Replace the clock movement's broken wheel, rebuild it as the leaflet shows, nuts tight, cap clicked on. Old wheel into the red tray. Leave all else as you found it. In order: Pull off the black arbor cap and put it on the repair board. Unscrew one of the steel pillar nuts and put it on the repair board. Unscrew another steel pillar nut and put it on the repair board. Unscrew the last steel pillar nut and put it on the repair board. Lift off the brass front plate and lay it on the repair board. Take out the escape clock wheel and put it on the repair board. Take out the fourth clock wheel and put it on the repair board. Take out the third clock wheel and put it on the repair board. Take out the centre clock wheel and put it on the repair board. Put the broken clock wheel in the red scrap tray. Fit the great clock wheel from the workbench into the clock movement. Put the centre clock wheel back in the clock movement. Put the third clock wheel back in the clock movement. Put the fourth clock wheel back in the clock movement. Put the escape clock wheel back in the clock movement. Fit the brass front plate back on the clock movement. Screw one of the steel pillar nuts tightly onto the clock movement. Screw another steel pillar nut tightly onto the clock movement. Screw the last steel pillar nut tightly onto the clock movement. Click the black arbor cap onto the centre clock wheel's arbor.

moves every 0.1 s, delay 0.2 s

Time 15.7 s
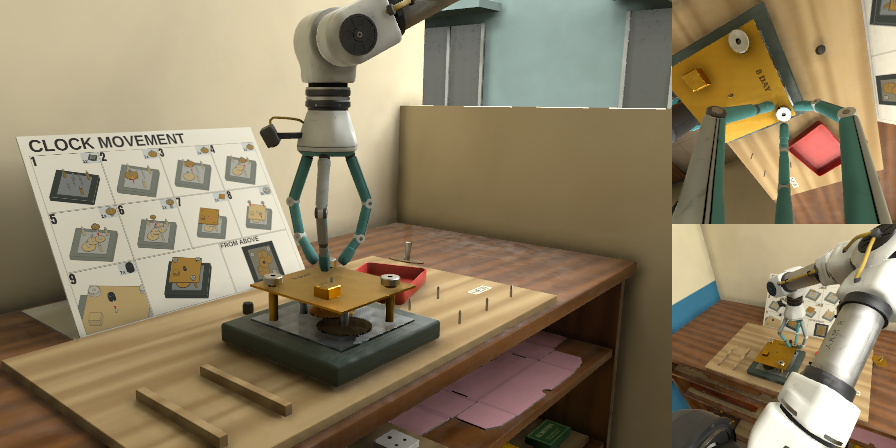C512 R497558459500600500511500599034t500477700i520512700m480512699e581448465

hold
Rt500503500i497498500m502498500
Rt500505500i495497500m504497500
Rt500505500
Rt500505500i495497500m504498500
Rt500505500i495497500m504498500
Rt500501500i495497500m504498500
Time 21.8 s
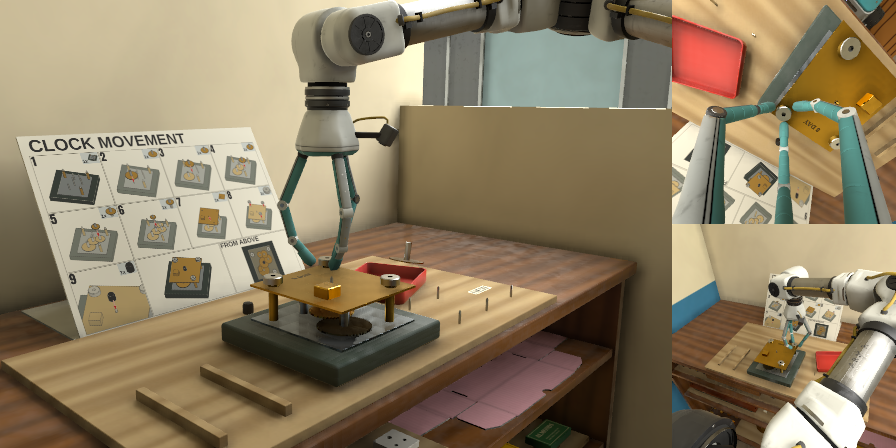C512 R497558459500600500427500432031t500478699i519511699m482511699e585466477

R501500499500573500500
R500500499500573500500e495485491
R500499498500573500500
R500499498500574500500e496484490
R500499498500574500500e496483489
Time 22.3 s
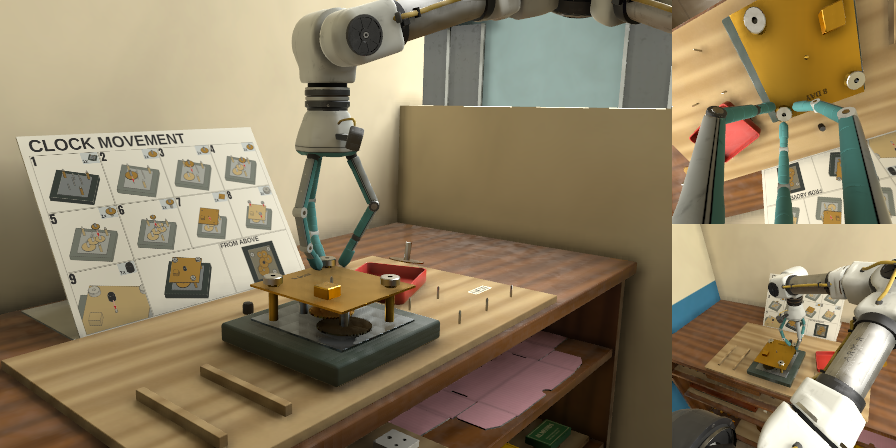C512 R497558459500600500404500528031t500478699i519511699m481511699e584459473

R500499499500574500500
R500499499500573500500e495482487
R501499499500573500500
R500499499500573500500
R500499499500573500500e497491492
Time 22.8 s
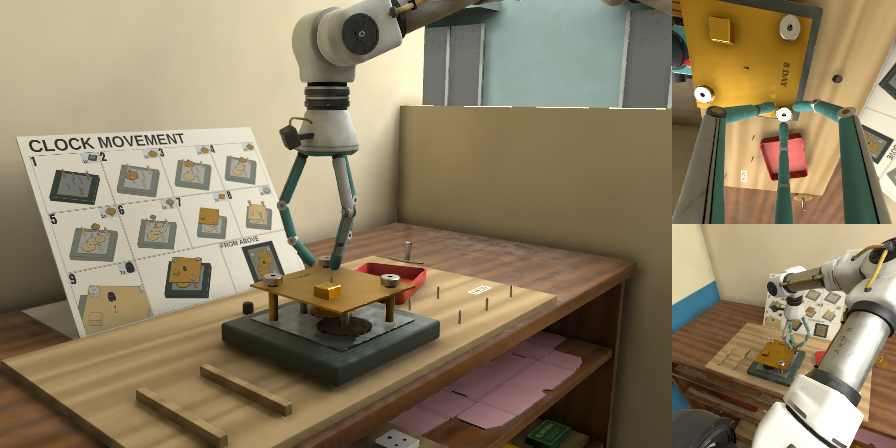C512 R497558459500600500475500597031t500478699i519511699m481511699e582452468

R500499498500570500500
R500499499500551500500
hold
hold
hold
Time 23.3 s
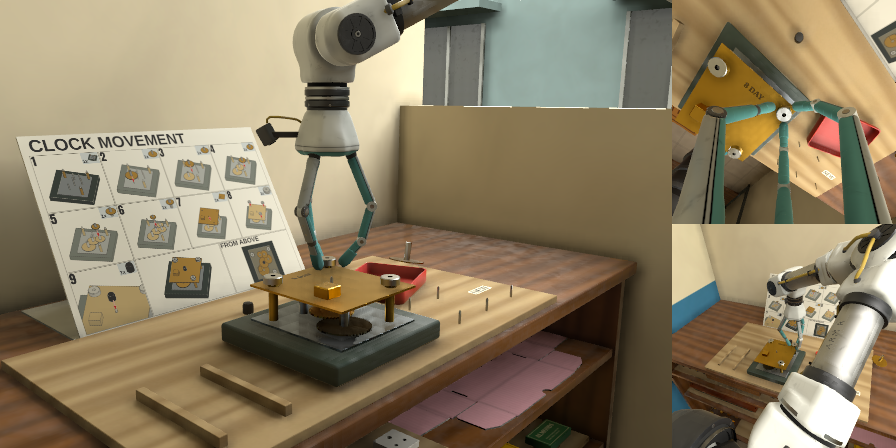C512 R497558459500600499555501584031t500478699i519511699m481511699e581448465

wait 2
Rt500504500i496498500m504498500
hold
Rm504498500
Rt500503500i496498500m504498500
Rt500504500m504498500
